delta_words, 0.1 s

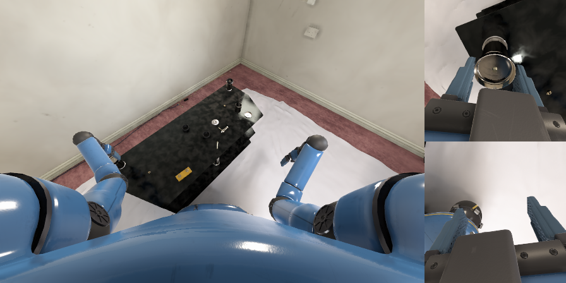R 450 748 312, 0 100 0, 100 0 0, 94. L -601 782 355, 0 100 0, 96 0 27, 59. Base. Head 0 58. Camera 1318, 0 85 52, 100 0 0

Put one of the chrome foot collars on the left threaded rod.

L down 8 close 10 B500500500 E500500
